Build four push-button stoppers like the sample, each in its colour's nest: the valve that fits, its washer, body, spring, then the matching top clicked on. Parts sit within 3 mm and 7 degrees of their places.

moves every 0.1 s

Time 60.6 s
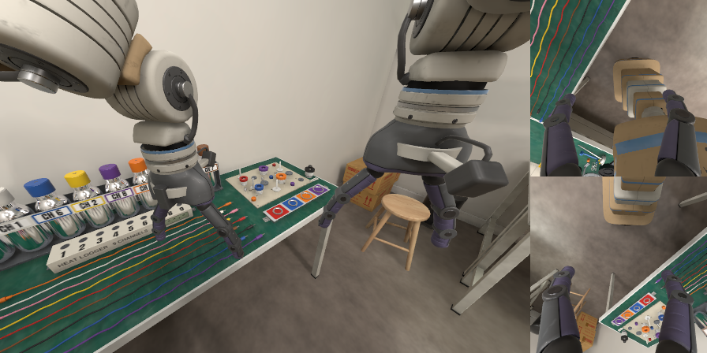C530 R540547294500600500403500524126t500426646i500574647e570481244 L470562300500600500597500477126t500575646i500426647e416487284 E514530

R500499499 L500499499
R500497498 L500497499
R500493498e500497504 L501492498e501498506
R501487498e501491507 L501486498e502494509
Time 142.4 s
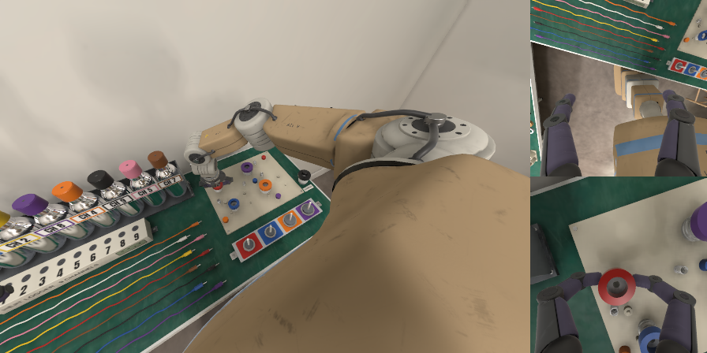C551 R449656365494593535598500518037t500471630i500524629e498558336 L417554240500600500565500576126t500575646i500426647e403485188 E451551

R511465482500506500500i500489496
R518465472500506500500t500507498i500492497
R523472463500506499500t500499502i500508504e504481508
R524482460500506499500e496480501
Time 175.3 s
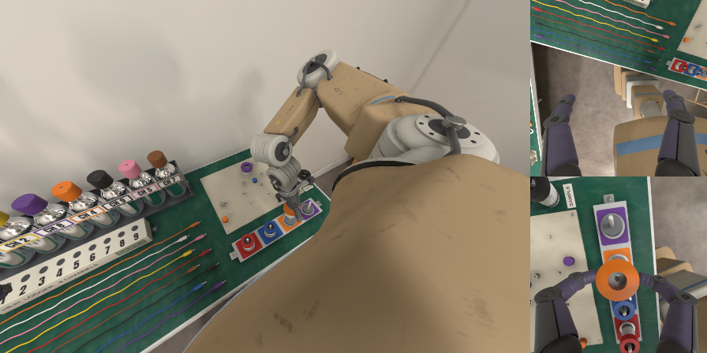C551 R525640327522597509536500407051t500464637i500532635e534543356 L417554241500600500565500576126t500575646i500426647e403484188 E451551

hold
R502502499
R503505500
R502506500
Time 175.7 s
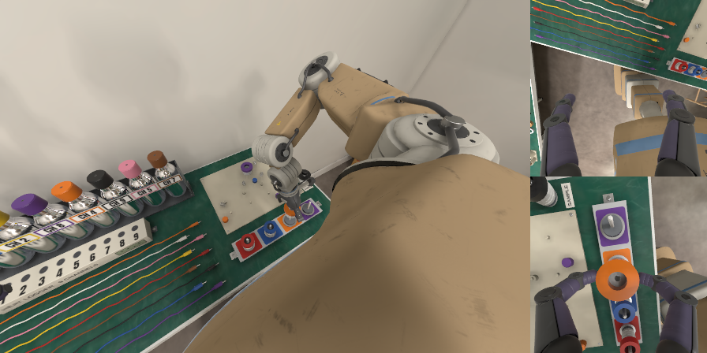C551 R525641327522597509536500407051t500464637i500532635e535544356 L417554240500600500565500576126t500575646i500426647e403484188 E451551

R501508499
R501513499
R501518499
R500519499t500508499i500487495
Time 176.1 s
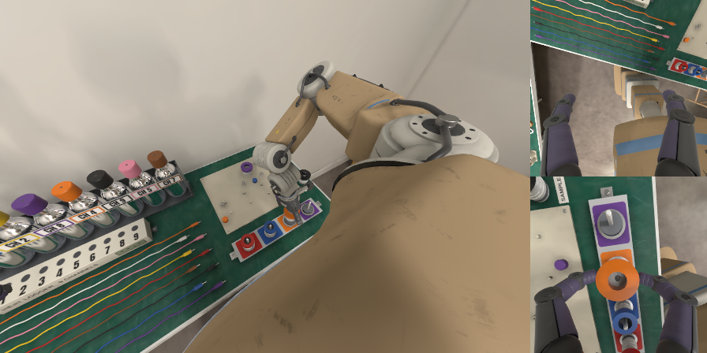C551 R526647327523597508536500407051t500464637i500532635e535548355 L417554241500600500565500576126t500575646i500426647e403484188 E451551

R500517499
R500513498
R500509499
R500504499
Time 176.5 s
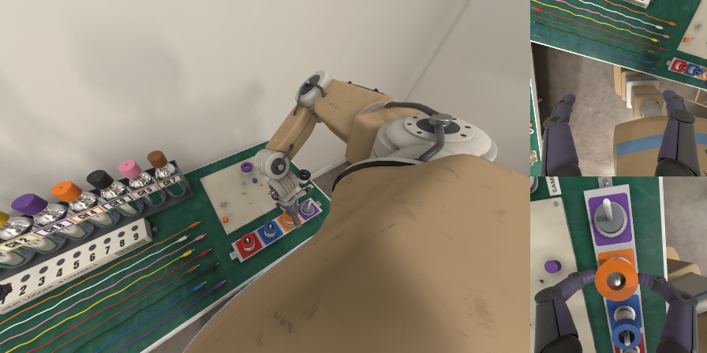C551 R525654327523597509536500407051t500463638i500531634e534553354 L417554240500600500565500576126t500575646i500426647e403484188 E451551

hold
hold
hold
Rt500508498i500491497
R500498499t500503499i500497499
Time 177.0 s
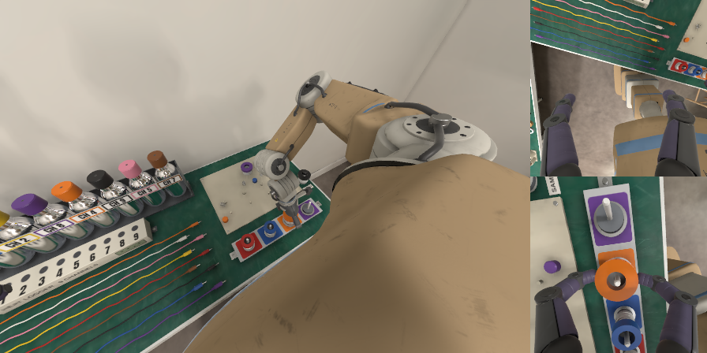C551 R526654327522597509536500407051t500463638i500531634e534553354 L417554241500600500565500576126t500575646i500426647e403484188 E451551

Rt500499502i500501502
R500496499t500496504i500502505
R500486499500498500500t500494507i500504508
R499476501500495500500t500494508i500510512
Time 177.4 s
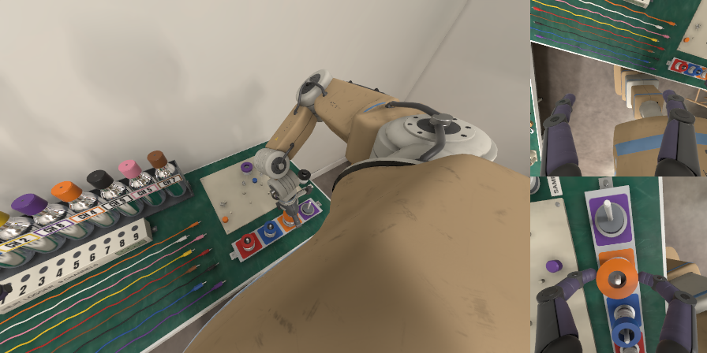C551 R525653327522597509536500407057t500460641i500534638e534552355 L417554240500600500565500576126t500575646i500426647e403484188 E451551

R493469509500490500500t500497505i500508508
R485469519500485499500t500500501i500505503
R478478529500482499500e498476502
R474491535501483500500t500499499i500501499
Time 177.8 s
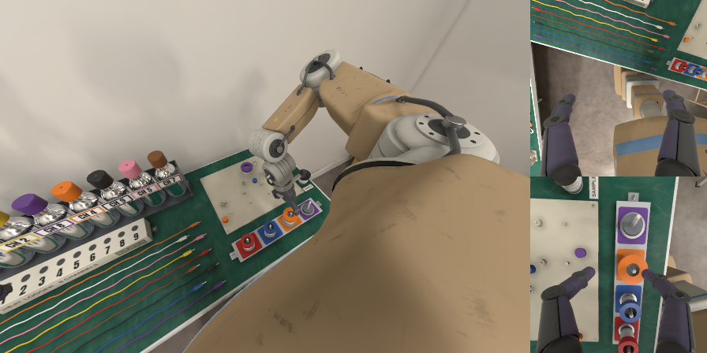C551 R520641335520597513554500416069t500457646i500543647e535542356 L417554241500600500565500576126t500575646i500426647e403485188 E451551

R472498538501483500500i500501500
R472499539500482500500t500499500
R472498539500482500500
R473498538501483500500
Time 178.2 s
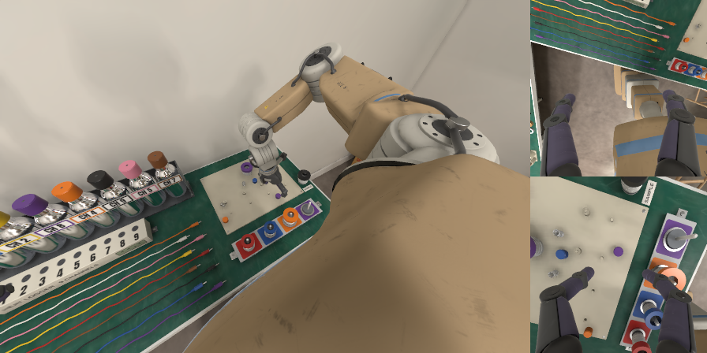C551 R508641352517597517574499432072t500455646i500544647e534540356 L417554240500600500565500576126t500575646i500426647e403485188 E451551

R472498538501482501500
R471498538501482501500e485497497
R471498539501482501500e485500497
R471498539501482501500e486506497
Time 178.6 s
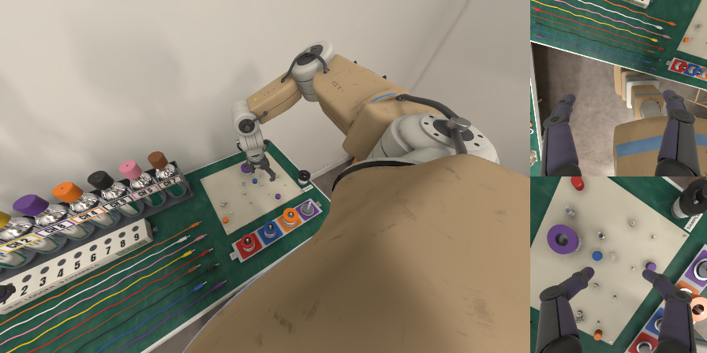C551 R495641369512597521588500453072t500455646i500544647e529539355 L417554240500600500565500576126t500575646i500426647e403485188 E451551

R473499538501482500500e483506495
R473499538501482500500e479507493
R472503537501482501500e476515492
R475509533500482501500e474519489
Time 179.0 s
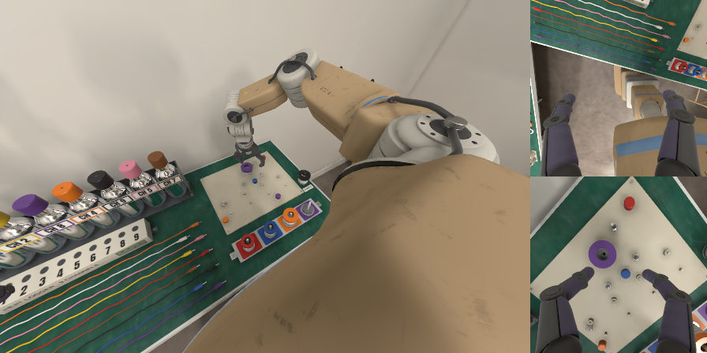C551 R483641386506597523597500477072t500455646i500544647e521543352 L417554240500600500565500576126t500575646i500426647e403485188 E451551

R484517522501482500500
R492523511501483500500
R499521502501488501500
R501512499501494501500
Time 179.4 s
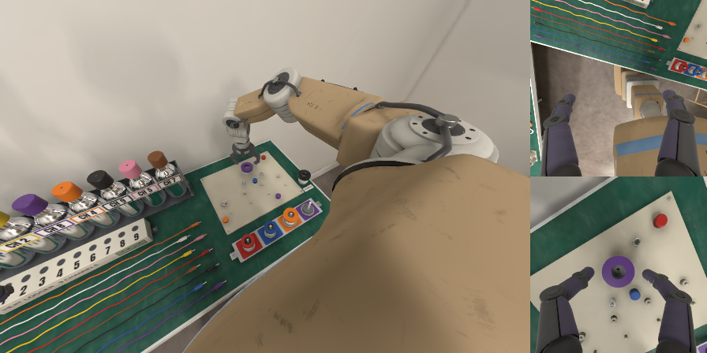C551 R479649393501597524600499499072t500455646i500544647e515550349 L417554240500600500565500576126t500575646i500426647e403485187 E451551

R501505498
hold
hold
hold
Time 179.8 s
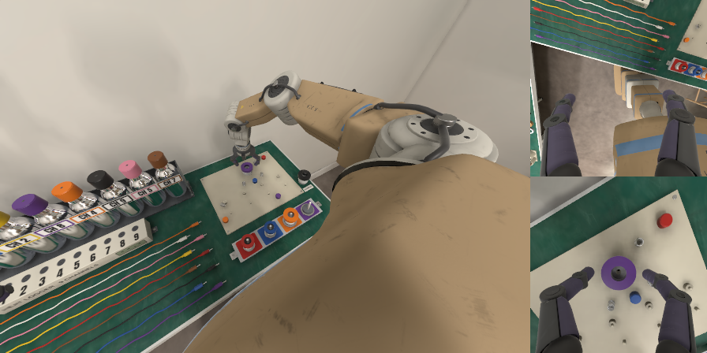C551 R478652393500597524600500502072t500455646i500544647e515551349 L417554240500600500565500576126t500575646i500426647e403485188 E451551

hold
hold
R501497498
hold
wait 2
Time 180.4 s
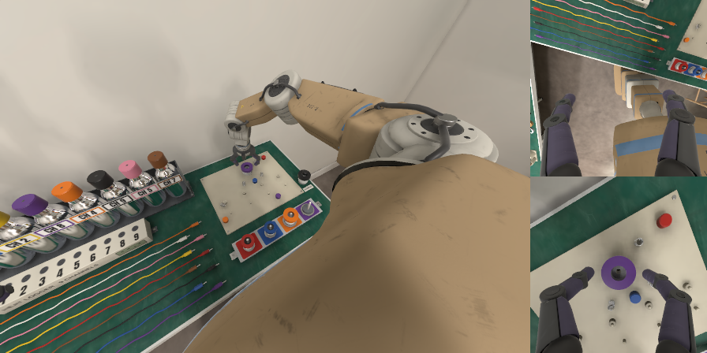C551 R478651393500597524600500502072t500455646i500544647e515551349 L417554240500600500565500576126t500575646i500426647e403485188 E451551

R501509498t500506494i500488484
R501519497t500511488
R501517498t500511485i500490487
R501508498t500508494i500502502
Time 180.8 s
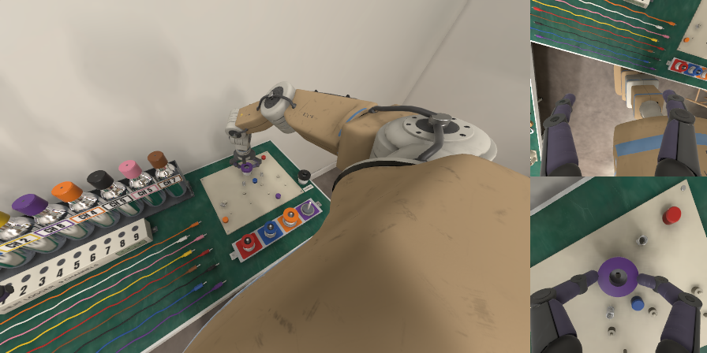C551 R479658392500597524600500502051t500465633i500533631e513556347 L417554240500600500565500576126t500575646i500426647e403485188 E451551

R501503498t500503504i500497505
Rt500500506i500494503
Rt500500502i500488497
R501497498t500504497i500488494
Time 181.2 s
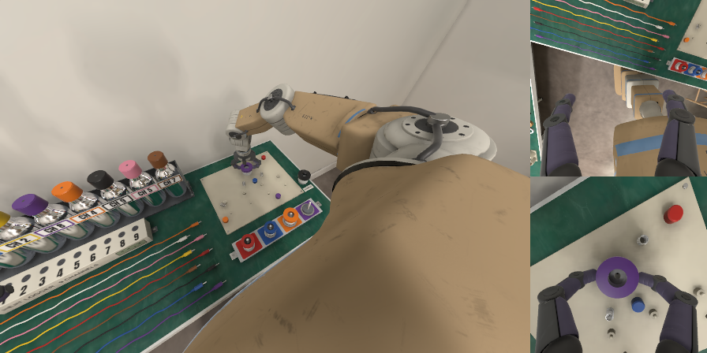C551 R479658392500597524600500502052t500463639i500532635e512557346 L417554240500600500565500576126t500575646i500426647e403485188 E451551

R501493498500502500500t500507496i500489494
R501486498500505500500t500510496
R503476497500510500500e505489505
R507468494500515500500t500510497i500489496
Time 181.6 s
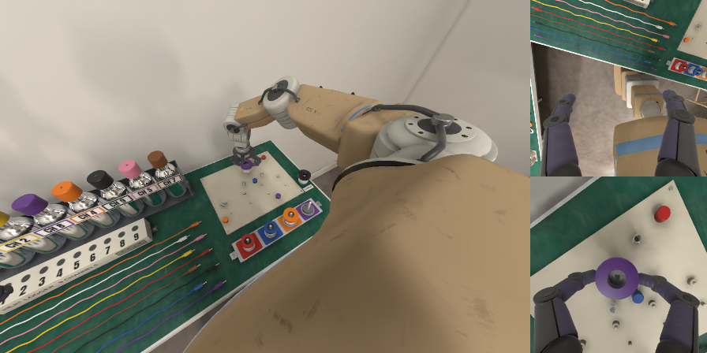C551 R479651392502597524600500491051t500464637i500531633e514553348 L417554240500600500565500576126t500575646i500426647e403484188 E451551

R517464486500517500500t500510496i500487495
R526465477500517500500
R534473471500517500500
R539481468500518499500e532487509
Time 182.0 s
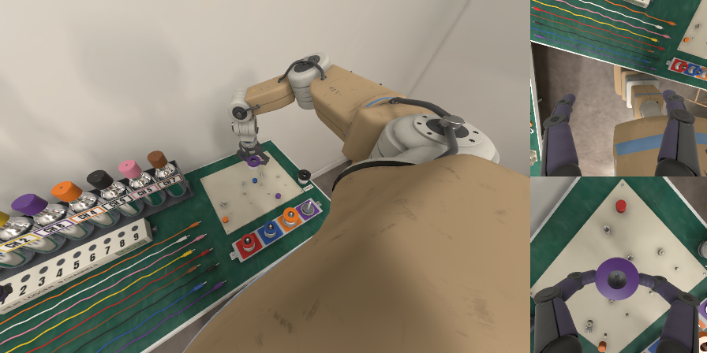C551 R488640384506597524595501470050t500464636i500531633e528544354 L417554240500600500565500576126t500575646i500426647e403484187 E451551

R542489465499519499500e529491506
R542495465499518499500e529496504
R542498465499518499500e529498503
R542499465499518499500e524500501
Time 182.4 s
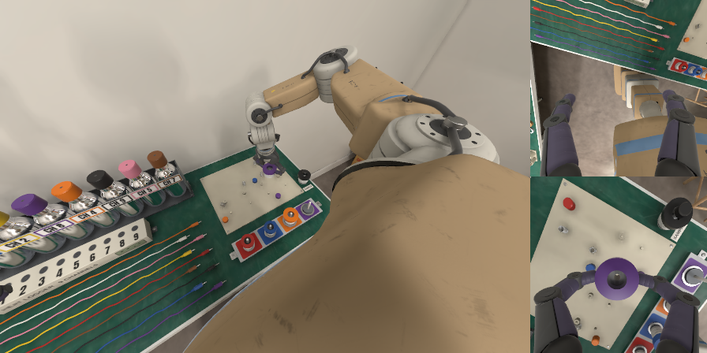C551 R508637368513597521582501443050t500464635i500531633e541541356 L417554240500600500565500576126t500575646i500426647e403484188 E451551

R543499464499518499500e525495501
R544500464499518499500e522493500
R543500464499518499500
R542499464499518499500
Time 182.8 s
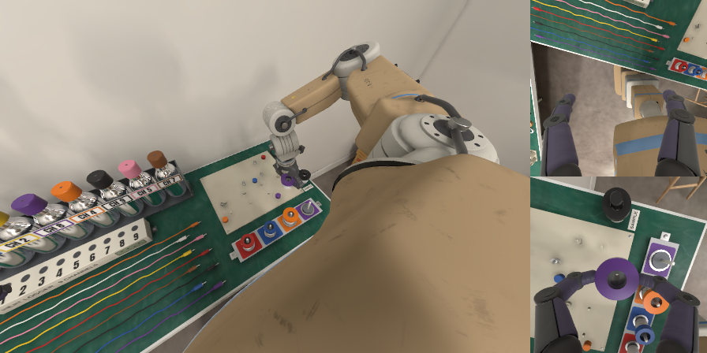C551 R525637354518597517565501424050t500464635i500531633e552539356 L417554240500600500565500576126t500575646i500426647e403484188 E451551

R542500464499518500500
R542500465499518500500
R535501471499517499500
R527502477499517499500
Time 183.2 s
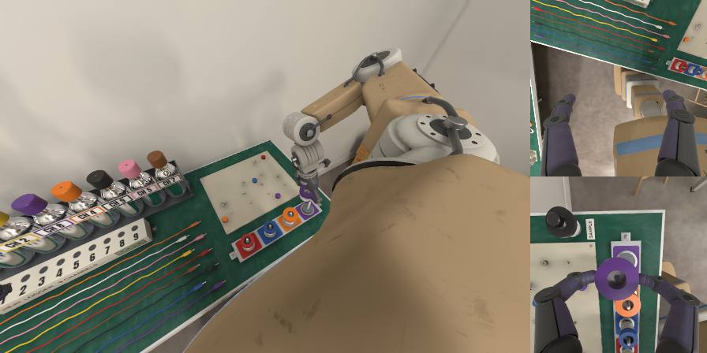C551 R541638341521597511544501410050t500464635i500531632e564542354 L417554241500600500565500576126t500575646i500426647e403484188 E451551

R516503486500512499500
R507504493500506500500
R502503497
Rt500510498i500487494
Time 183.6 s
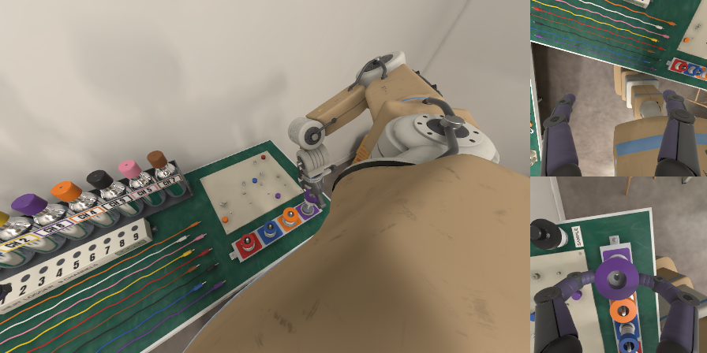C551 R544640338522597509536500407050t500464635i500531632e567543353 L417554241500600500565500576126t500575646i500426647e403484188 E451551

hold
hold
hold
hold
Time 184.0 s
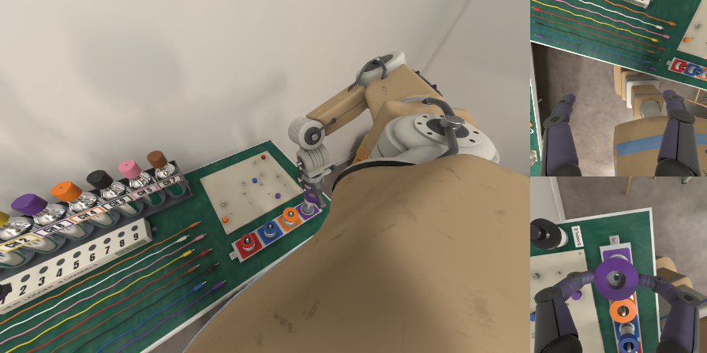C551 R544640338522597509536500407050t500463636i500530631e567543353 L417554241500600500565500576126t500575646i500426647e403484188 E451551

R499499499
hold
hold
R500498499
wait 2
R501498498502500500500
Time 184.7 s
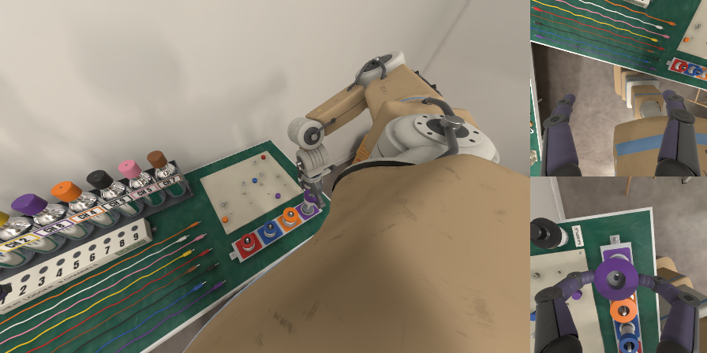C551 R544640339522597509536500407050t500463636i500530631e566543353 L417554241500600500565500576126t500575646i500426647e403484188 E451551

R502499497504500501500
R501502497
R501506498
R501508498
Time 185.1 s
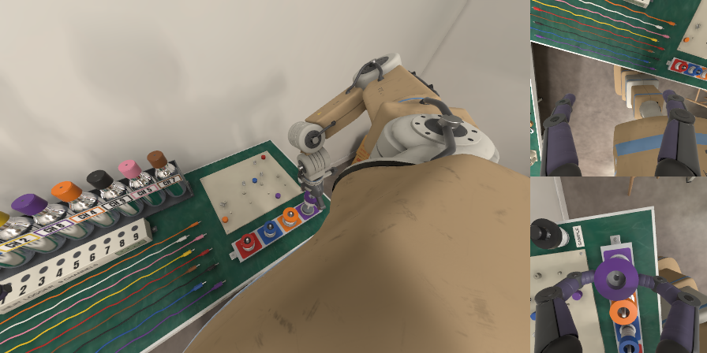C551 R545641338521597512536504407050t500463636i500530631e566544353 L417554241500600500565500576126t500575646i500426647e403484188 E451551

R500509499
R500513499e494504501
R500517499
R500518499
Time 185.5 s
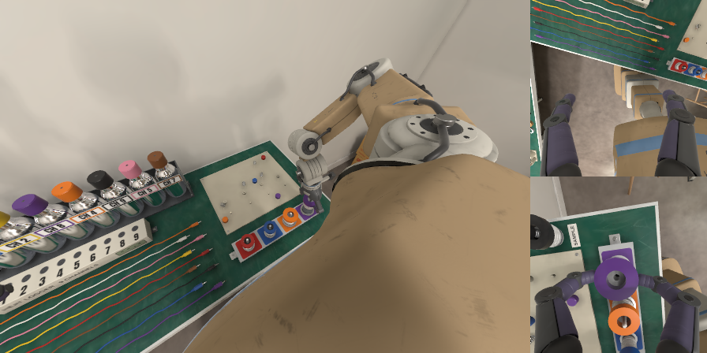C551 R545647338522597512536504407050t500463636i500530631e563547353 L417554241500600500565500576126t500575646i500426647e403485188 E451551

R500517498e498512499
R500513498e501512498
R500509498e501508499
R500504499e501503500
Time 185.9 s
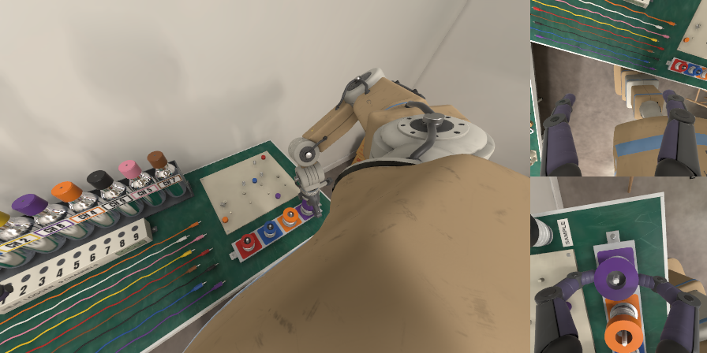C551 R545654338522597512536504407050t500463636i500530631e562551353 L417554241500600500565500576126t500575646i500426647e403485188 E451551

Re500499501
hold
hold
R500499499t500508498i500491497
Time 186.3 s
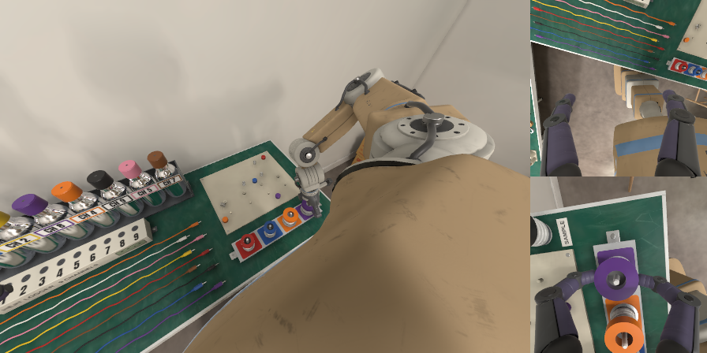C551 R545655338521597512536504407050t500463636i500530631e562551353 L417554241500600500565500576126t500575646i500426647e403485188 E451551

Rt500503500i500497500
Rt500499501i500501500
R500497499t500496504i500503501
R500491499t500495506i500504504
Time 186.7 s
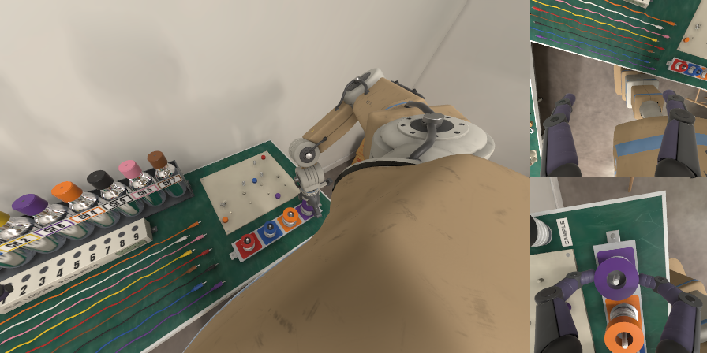C551 R545655338521597512536504407053t500462637i500532631e562551353 L417554241500600500565500576126t500575646i500426647e403485188 E451551

R500485499t500493508i500510512
R500481499t500501502i500507510
R500482499t500503499
R501488498t500504497
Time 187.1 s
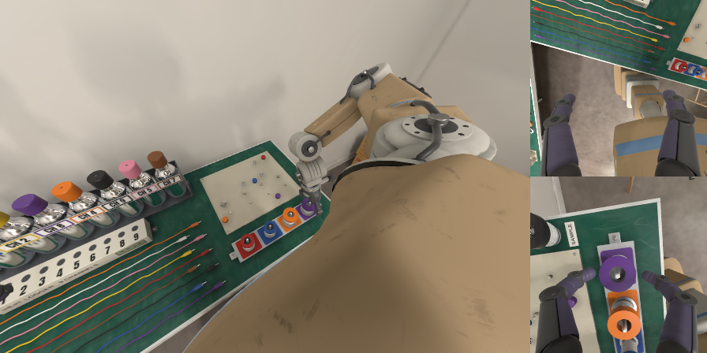C551 R544649338521597512536504407066t500458643i500541642e565548353 L417554241500600500565500576126t500575646i500426647e403485188 E451551

Ri500499500
Rt500499500
hold
R499498500t500501498i500494492
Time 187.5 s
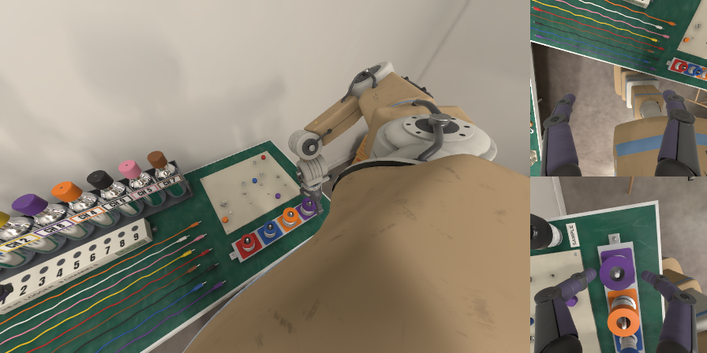C551 R545648338521597512536504407064t500460642i500541642e565548353 L417554241500600500565500576126t500575646i500426647e403485188 E451551

R494493504500498501500t500509492i500488488
R487489511500495501500t500511489i500489490
R478491521499489500500i500490495
R469495530498483500500i500493499
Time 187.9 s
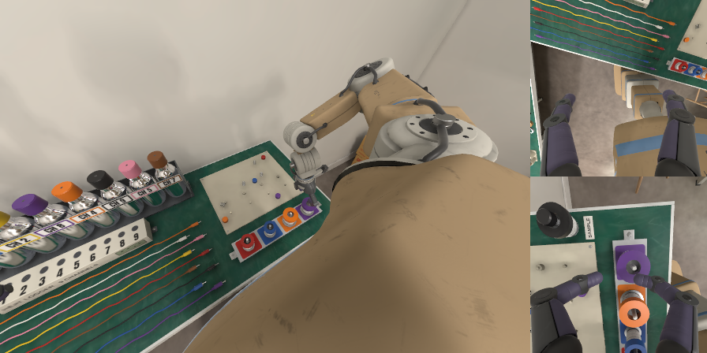C551 R538645345519597513546503411039t500471631i500527631e563546354 L417554241500600500565500576126t500575646i500426647e403485188 E451551

R464497534498481501500t500502499
R463497535498481501500t500504500e479494505
R463498535498481501500t500502501e477494505
R464498535498481501500t500504500
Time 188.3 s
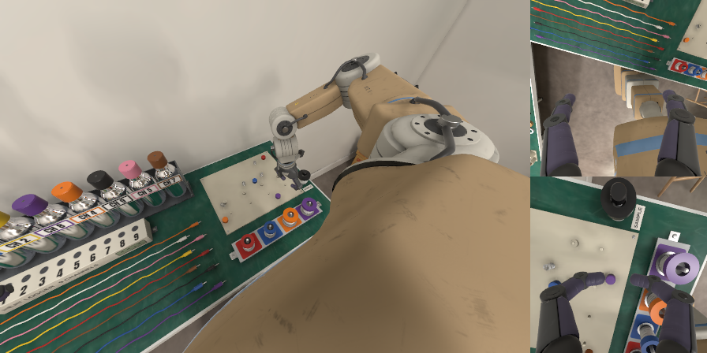C551 R522645360514598514569500428033t500474631i500523631e555544355 L417554240500600500565500576126t500575646i500426647e403485188 E451551

R464498535499480502500t500503499
R464498535499481502500
R464501535498481501500
R464505534498481501500
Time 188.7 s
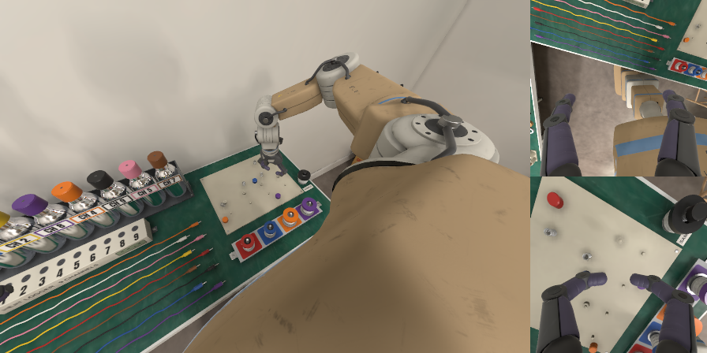C551 R507646376509599513586499449030t500476630i500523631e544544356 L417554240500600500565500576126t500575646i500426647e403485188 E451551

R467514532499480501500
R472523527499480502500
R482529517499480502500
R492527508499482501500
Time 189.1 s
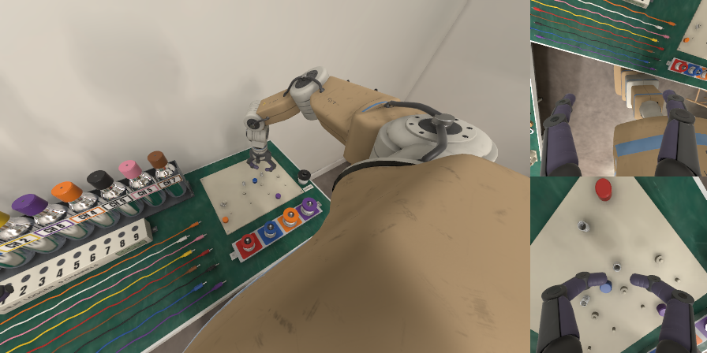C551 R496656386504599512597500476030t500476630i500523631e530551354 L417554240500600500565500576126t500575646i500426647e403485187 E451551

R499520503500488501500
R501511500500494501500
R501504498
R501501498
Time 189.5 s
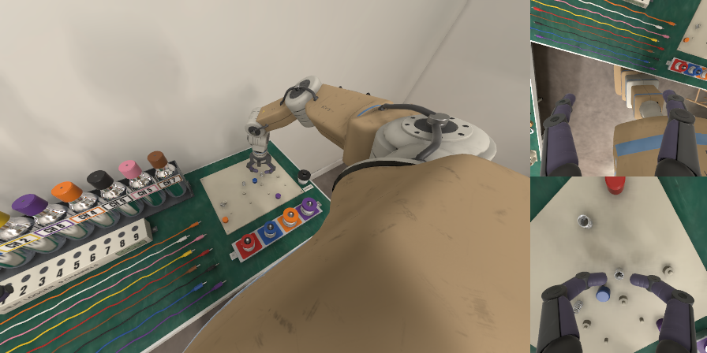C551 R496661387502599512599500484030t500476630i500523631e528555352 L417554240500600500565500576126t500575646i500426647e403485188 E451551

R501499499501500500500
hold
hold
R500498498
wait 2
R501498498
hold
